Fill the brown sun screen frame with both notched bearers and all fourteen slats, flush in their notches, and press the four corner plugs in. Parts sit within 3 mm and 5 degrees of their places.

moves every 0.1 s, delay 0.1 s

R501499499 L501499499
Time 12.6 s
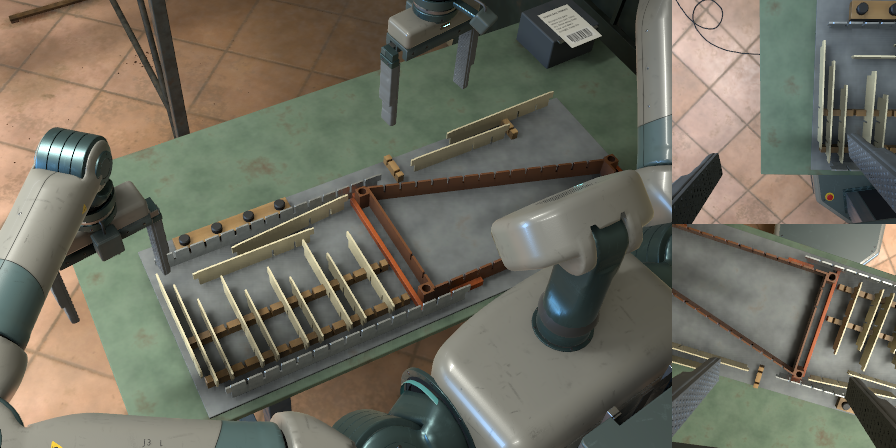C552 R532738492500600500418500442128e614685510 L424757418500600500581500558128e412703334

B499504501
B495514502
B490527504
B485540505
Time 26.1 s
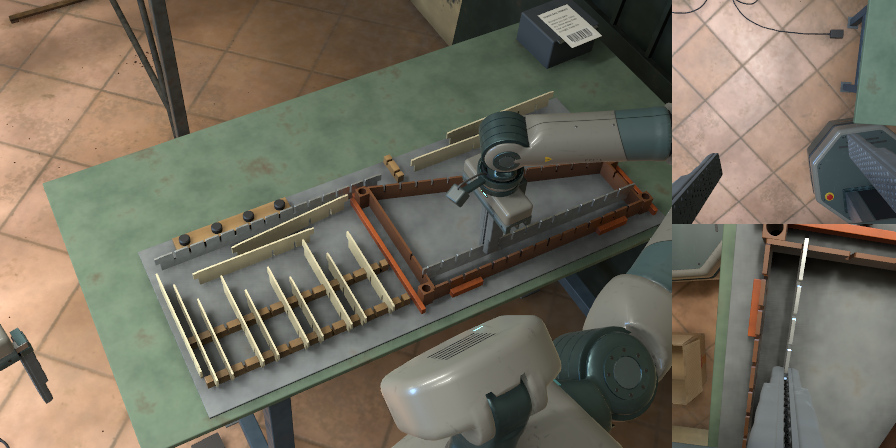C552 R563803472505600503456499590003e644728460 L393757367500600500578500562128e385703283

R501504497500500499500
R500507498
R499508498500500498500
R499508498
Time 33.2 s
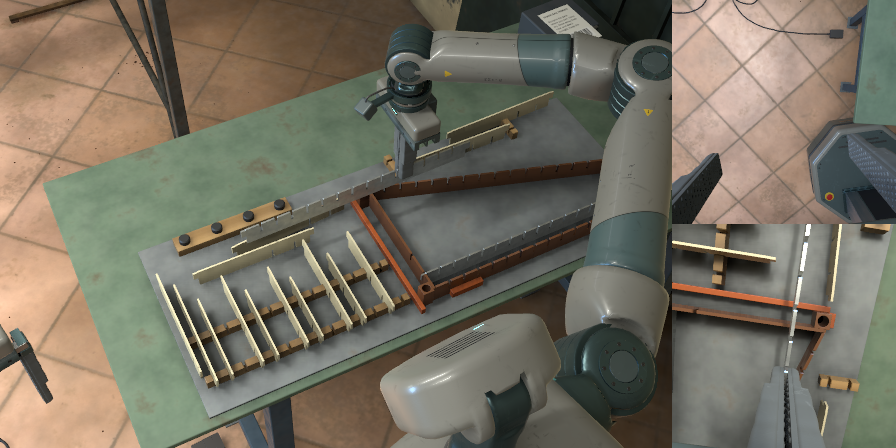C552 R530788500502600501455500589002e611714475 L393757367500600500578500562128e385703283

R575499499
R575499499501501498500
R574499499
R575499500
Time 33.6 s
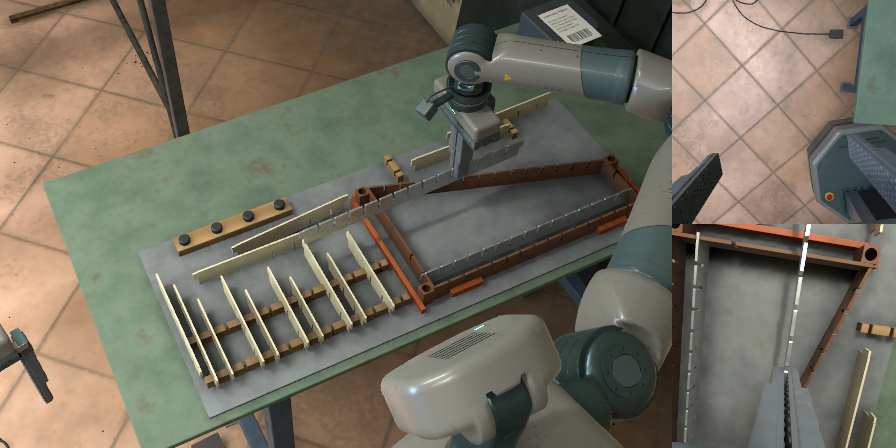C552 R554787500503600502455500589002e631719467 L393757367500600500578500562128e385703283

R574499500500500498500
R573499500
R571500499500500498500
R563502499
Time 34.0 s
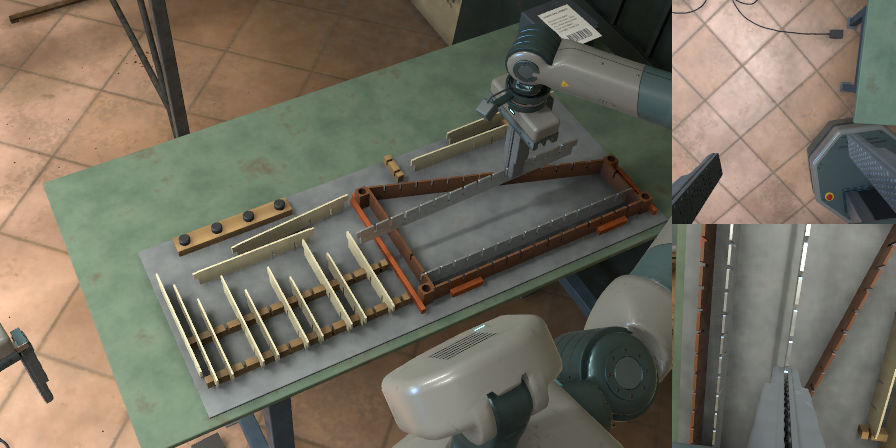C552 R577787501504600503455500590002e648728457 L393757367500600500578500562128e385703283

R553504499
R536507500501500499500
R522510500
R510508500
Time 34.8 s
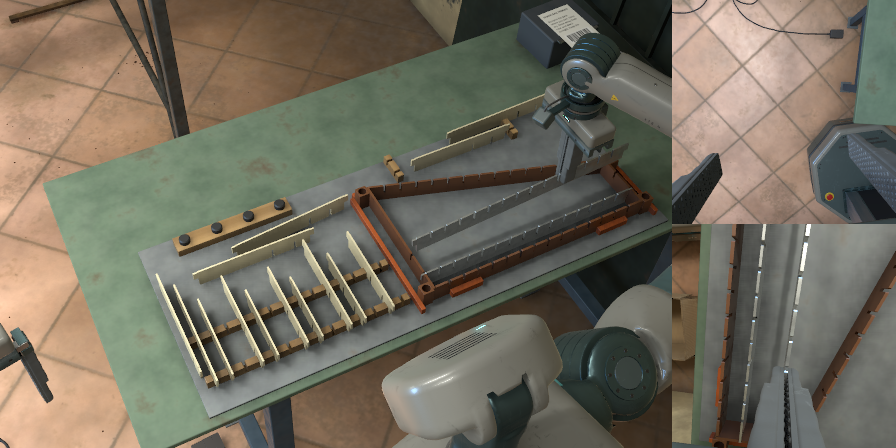C552 R598791502506600504455500590002e659738446 L393757367500600500578500562128e385703283

R500504498
R500509498
R500514498
R500515498
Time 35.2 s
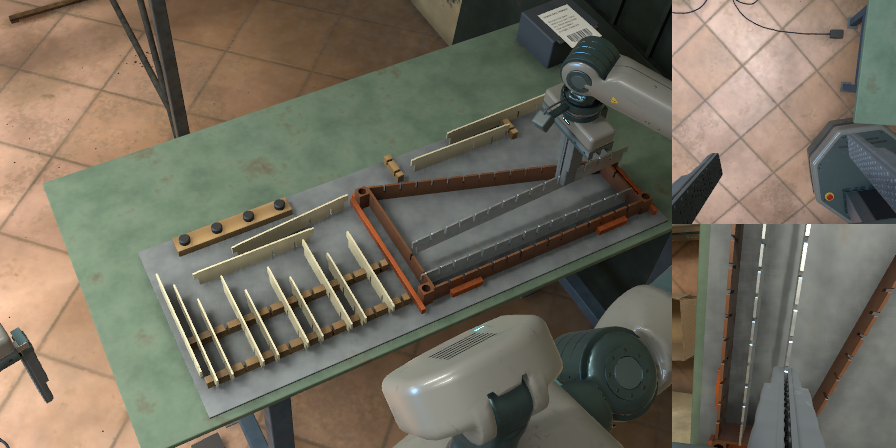C552 R598793501506600504456500590002e659738446 L393757367500600500578500562128e385703283

R500514498
R500511499
R500507500
hold
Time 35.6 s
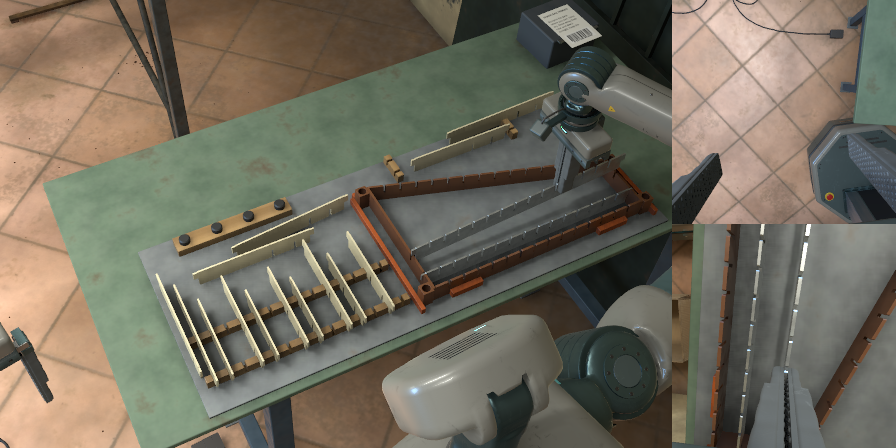C552 R598798501506600503456500590002e660739446 L393757367500600500578500562128e385703283

R500501498
R501500496
R499500495
R497502497
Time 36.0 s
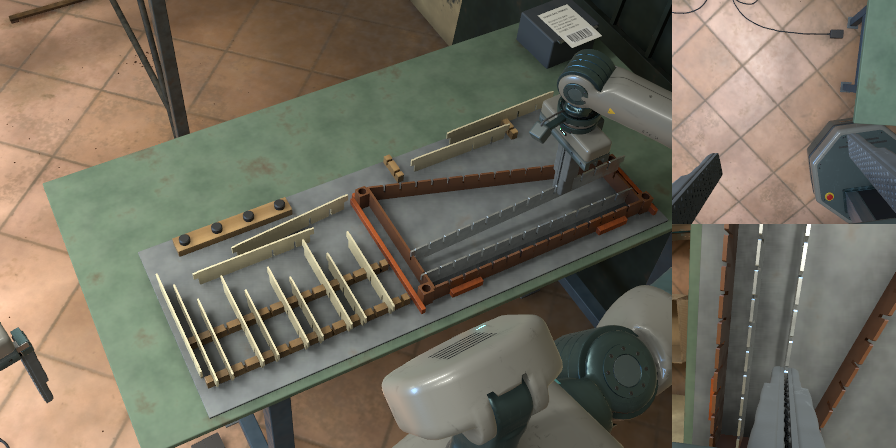C552 R598799501506600504456499590002e660739446 L393757367500600500578500562128e385703283

R497508498498500502500
R498513499497500503500
R500514499497500504500
R500511499498500504500
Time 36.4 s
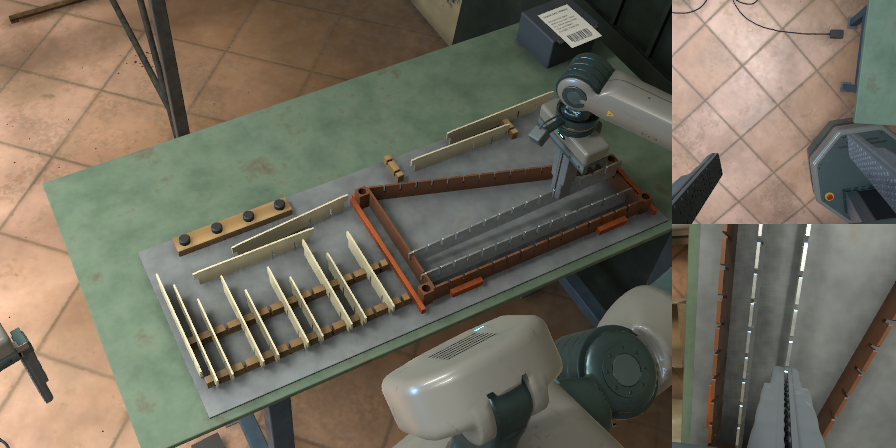C552 R597802501505600502456501590002e660739446 L393757367500600500578500562128e385703283

R500507499
R500503500
R501501498500500501500
R501500496500500501500
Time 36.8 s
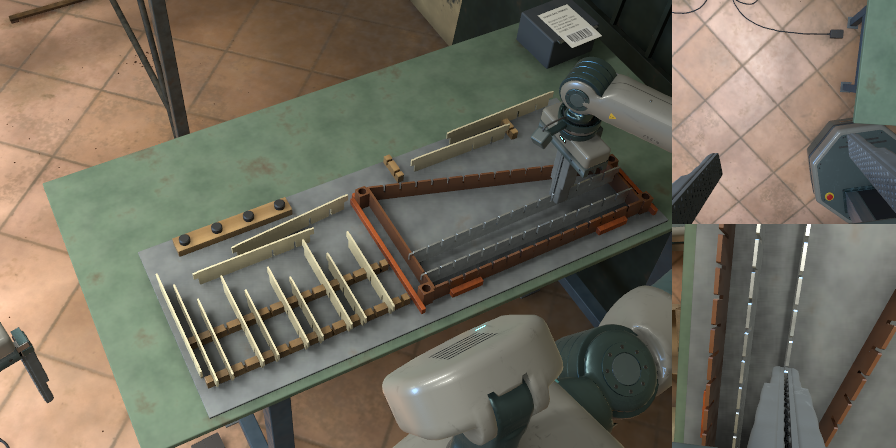C552 R597804501502600500456501590002e660740445 L393757367500600500578500562128e385703283

R502503497500500502500
R502507498499500502500
R502508499
R501507499
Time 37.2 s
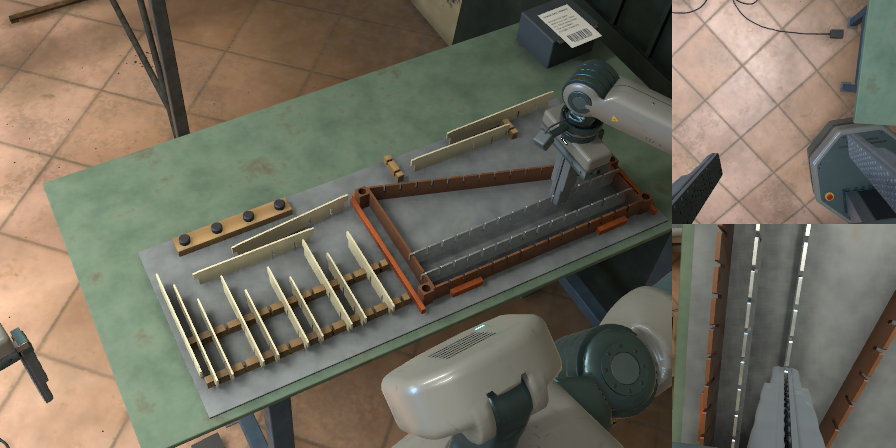C552 R597806501500600501456499590002e661740444 L393757367500600500578500562128e385703283

R501504498
R500502498
hold
hold
hold
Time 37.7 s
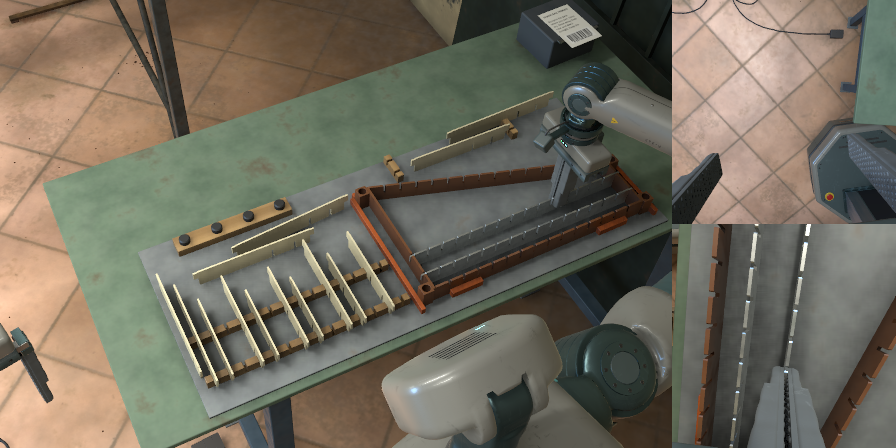C552 R598808501500600500456500590002e661740444 L393757367500600500578500562128e385703283

R500500498500500500514
hold
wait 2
R499497499
R499487499
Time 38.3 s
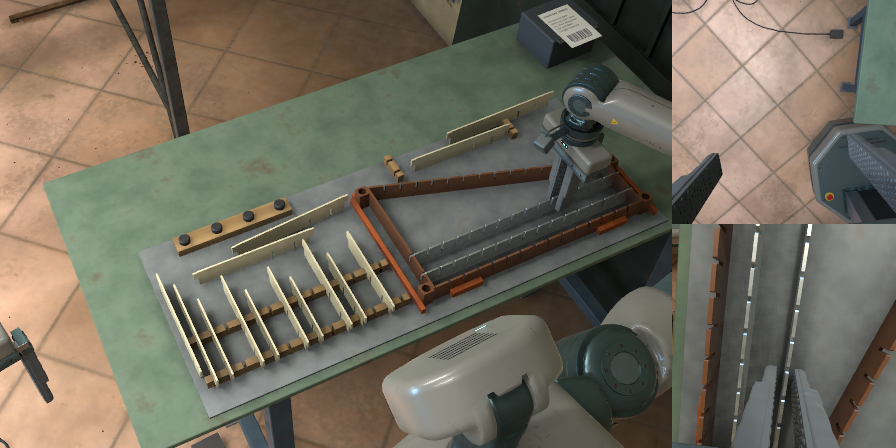C552 R598808501500600500456500590016e661740444 L393757367500600500578500562128e385703283

R498475500
R493464509
R486461521
R476467537500500499500e467472534
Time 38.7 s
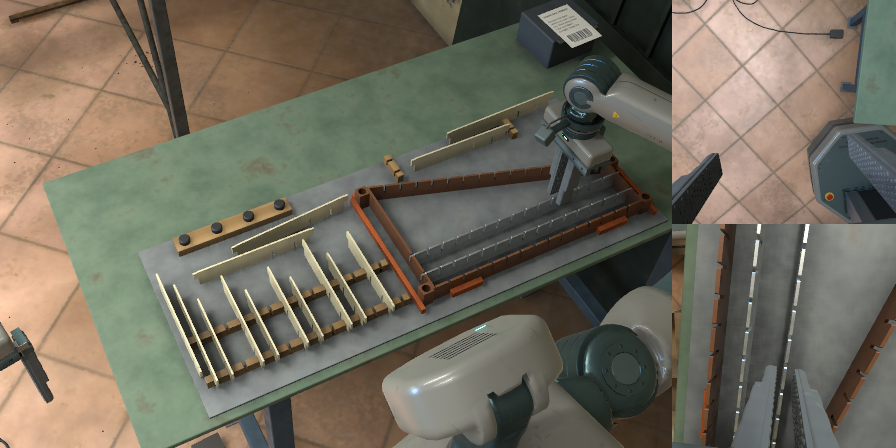C552 R597802502500600500456500590016e660739445 L393757367500600500578500562128e385703283

R468478550e456465542
R463488558501500498500e447463546
R461494562e441465545
R460496562502500498500e436470543
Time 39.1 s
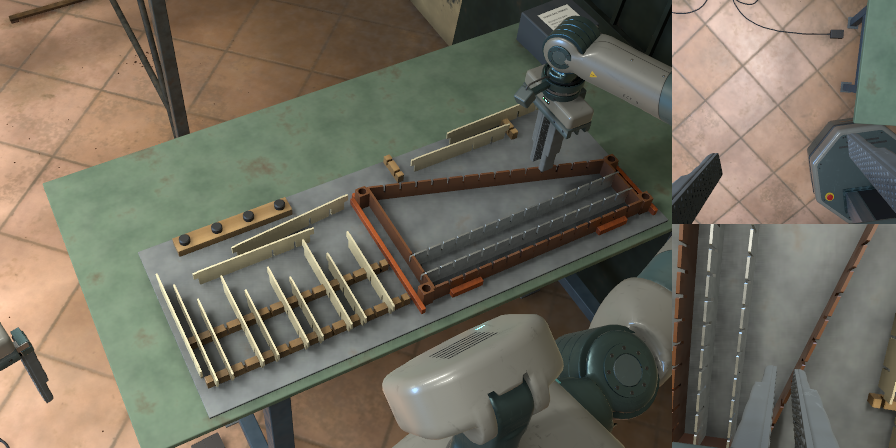C552 R590795513500600499456501590016e649730456 L393757367500600500578500562128e385702283

R460498562e431475541
R462502560
R464507555502500499500
R471514544
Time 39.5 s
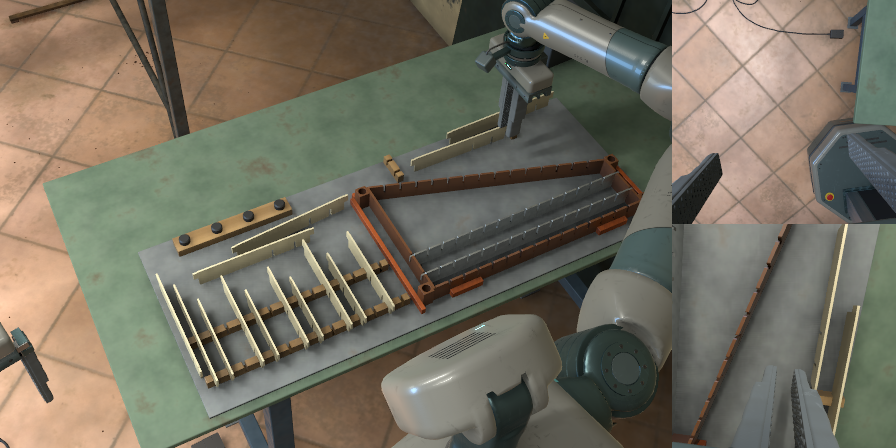C552 R575794535502600499456502590016e628721469 L393757367500600500578500562128e385703283

R479519531
R488516518
R495510508502500500500
hold
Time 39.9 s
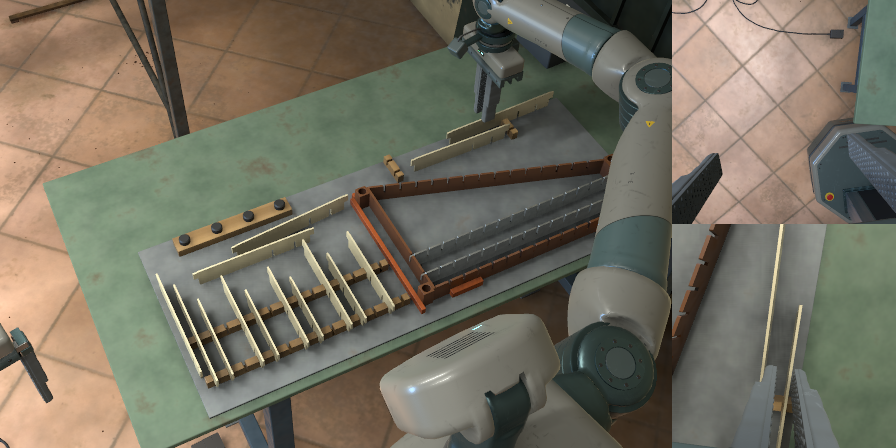C552 R567799547503600500456501590016e613722476 L393757367500600500578500562128e385703283

hold
hold
hold
R501504499
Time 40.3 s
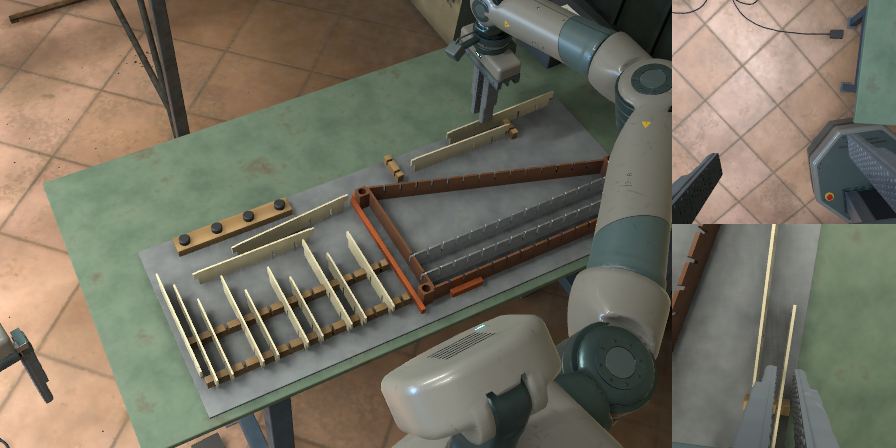C552 R567800548503600501456500590016e612722476 L393757367500600500578500562128e385703283

R501509500
R501515500
R501518500
R500515499
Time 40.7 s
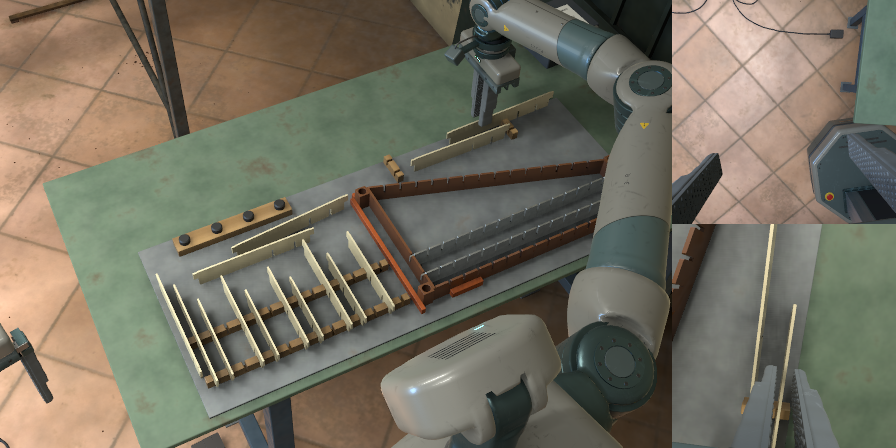C552 R567802548503600501456500590016e612724476 L393757367500600500578500562128e385703283

R500511499
hold
hold
hold
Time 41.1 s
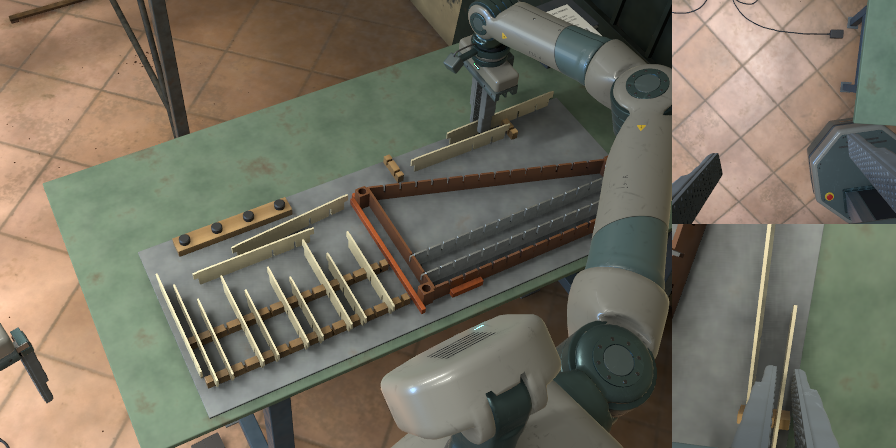C552 R567807548503600501456500590016e612725477 L393757367500600500578500562128e385703283

R501499499501500500484
hold
hold
R501499499500500500500
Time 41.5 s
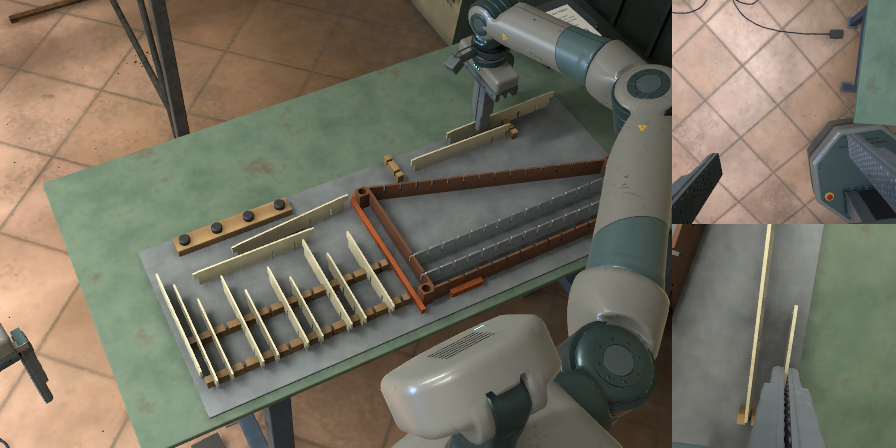C552 R567807548503600502456500590002e612726477 L393757367500600500578500562128e385703283

R500498499
R500492499
R500484499
R500470499
R500459497500501500500
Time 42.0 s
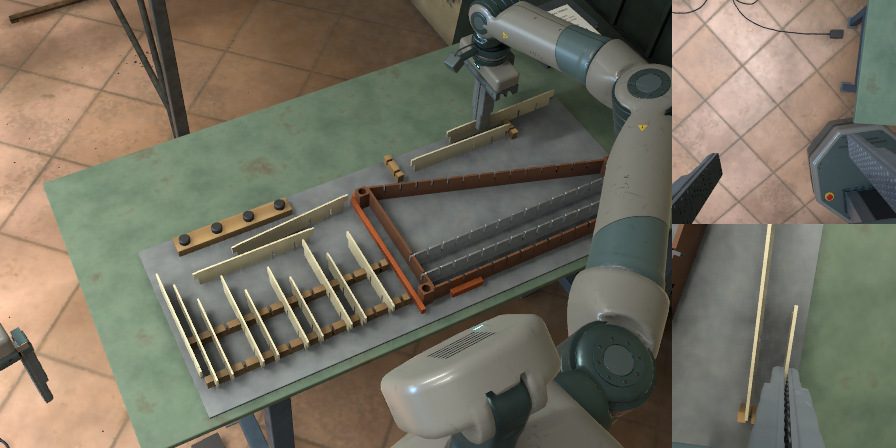C552 R567806548503600502456500590002e612725477 L393757367500600500578500562128e385703283

R495455491500506500500e499480497
R489458483500512500500e501479496
R484469475500518500500
R481479470500522500500
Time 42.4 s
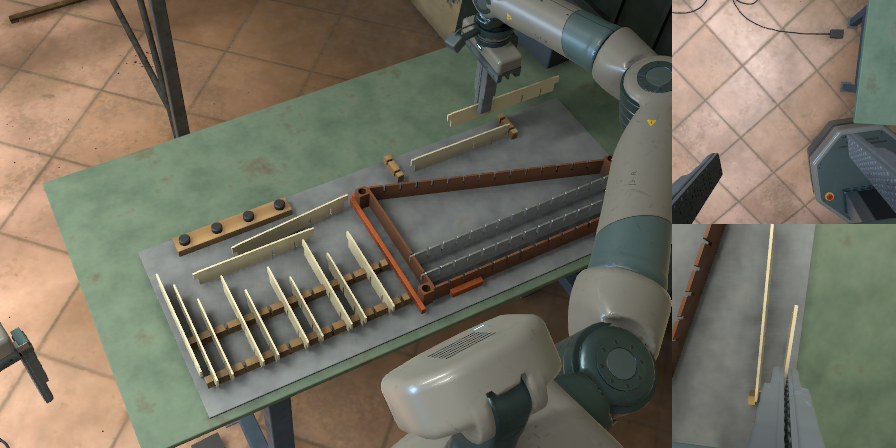C552 R566793546503600502460499592002e613720475 L393757367500600500578500562128e385703283

R479488467499524501500
R478493467499525501500
R478496467499525501500
R478498467499525501500
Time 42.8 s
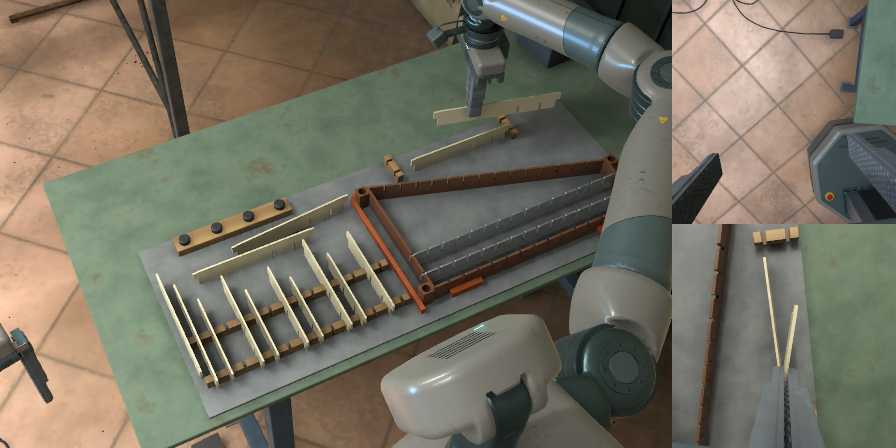C552 R560788537503600501484499599002e616716474 L393757367500600500578500562128e385703283

R478498467500525501500
R478498467500525501500e501494498
R478498467500525501500e498492499
R478499467500525501500
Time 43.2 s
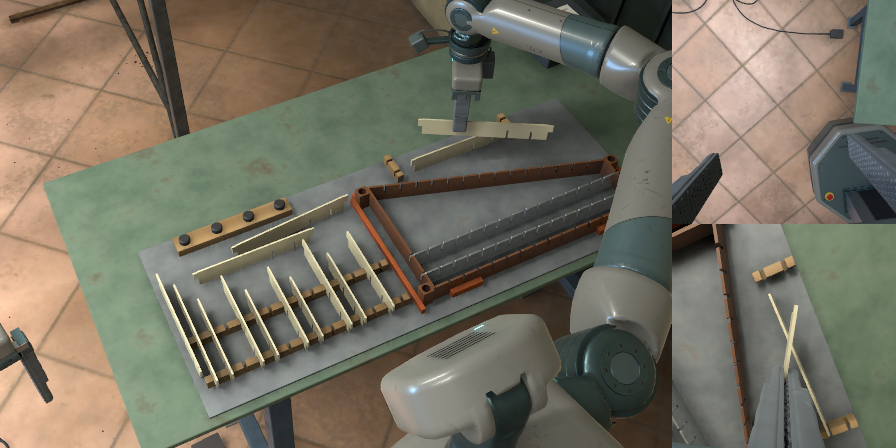C552 R553788528502600500508500600002e618715473 L393757367500600500578500562128e385703283

R478499467499525501500
R478499467500525501500
R478499467500525501500
R479498468500525500500
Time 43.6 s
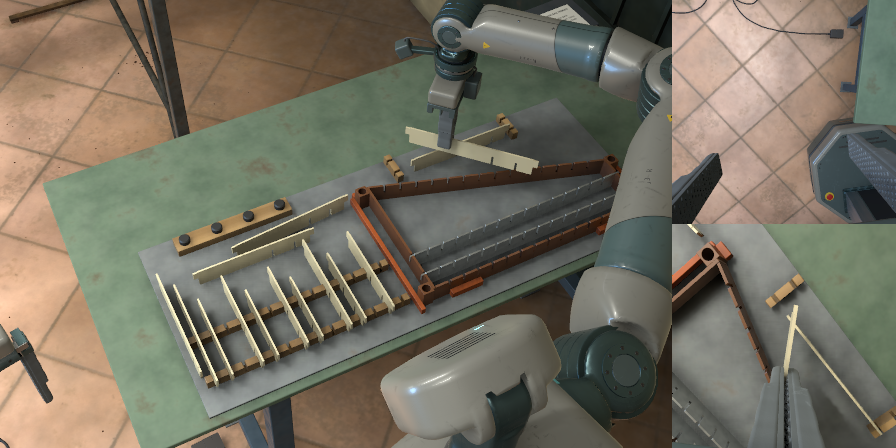C552 R546788517501600500539500592002e618713472 L393757367500600500578500562128e385703283

R479498468500526500500
R478498468500526501500
R478500467500525501500
R478501467500525501500e489492502
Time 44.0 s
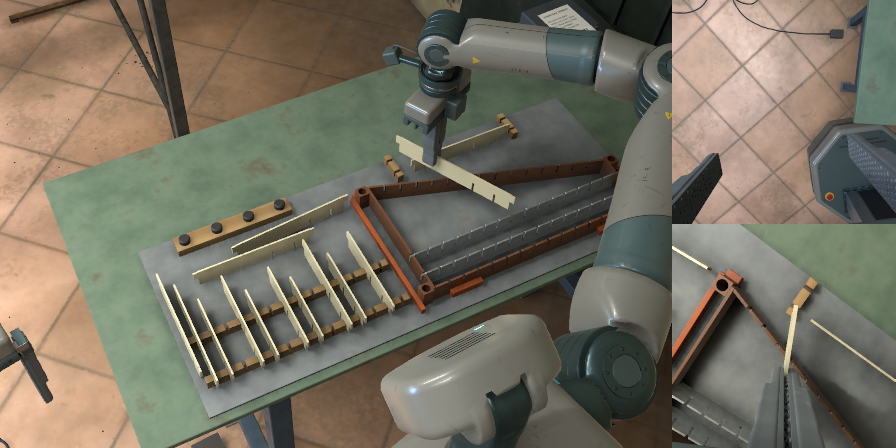C552 R539788507501600500563499578002e616712473 L393757367500600500578500562128e385703283

R479504467500525501500e485491503
R479508469500524500500
R482514472500521500500
R486519477500517500500
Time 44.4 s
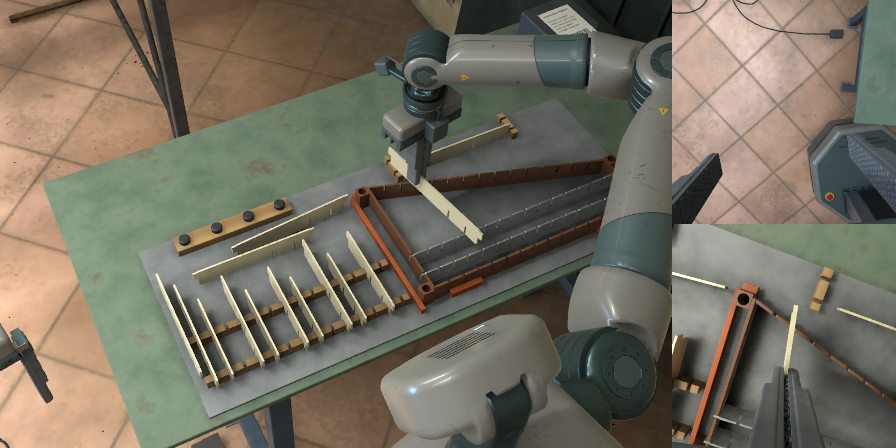C552 R532789497500600500581500558002e613709473 L393757367500600500578500562128e385703283

R491520485500511501500
R495518491 L501499499
R498512496500503501500
hold
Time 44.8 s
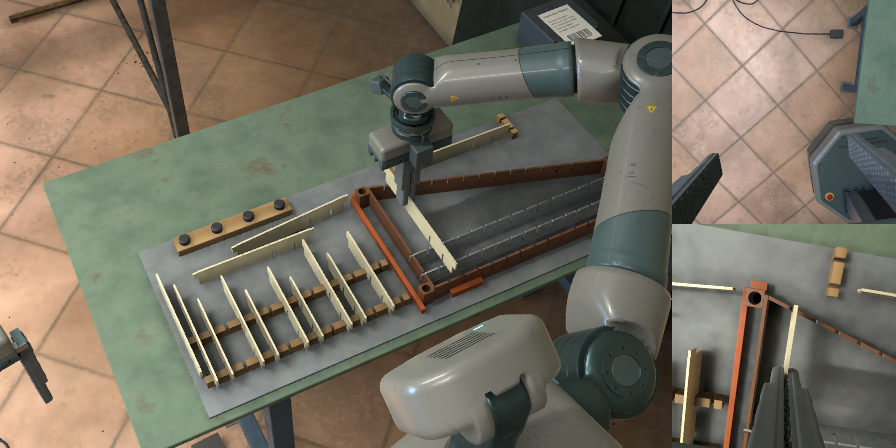C552 R528795491500600500589500545002e610710474 L393757367500600500578500562128e385703283

hold
hold
hold
R501501499
R501502499
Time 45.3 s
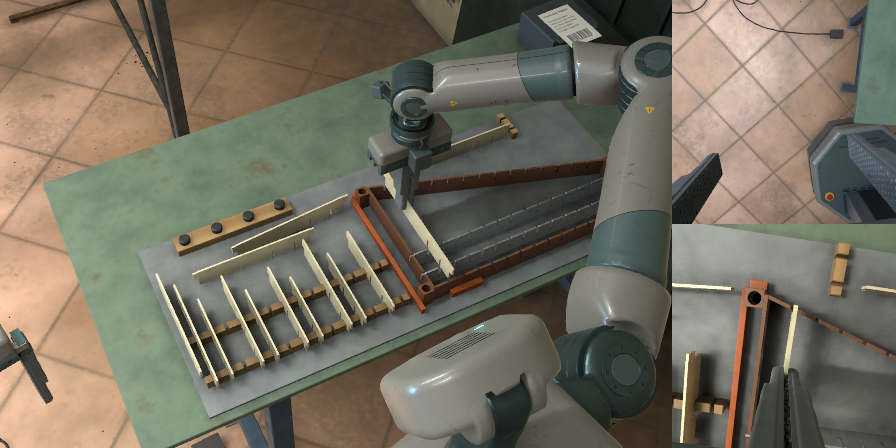C552 R528797491500600500590500544002e610711475 L393757367500600500578500562128e385703283

R501504499
R500505499
R500508499
R500510499
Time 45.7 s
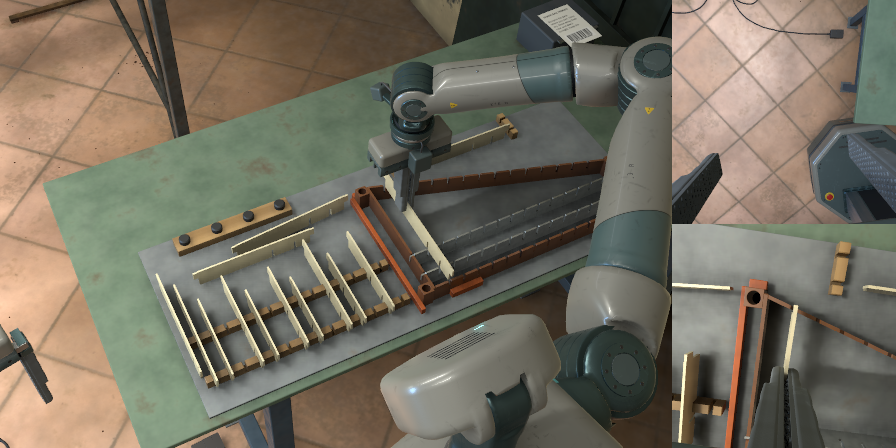C552 R528798491500600500590500544002e610712475 L393757367500600500578500562128e385703283

R501511499
R501511499
R501509499
R501508499
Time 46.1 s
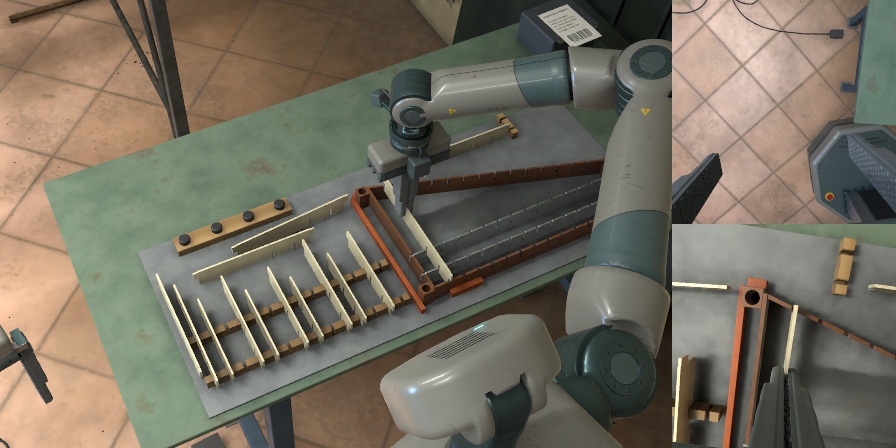C552 R528802491500600500590500544002e609713475 L393757367500600500578500562128e385703283

R501508499
R501510499
R501511499e497511503
R501509499e498513503
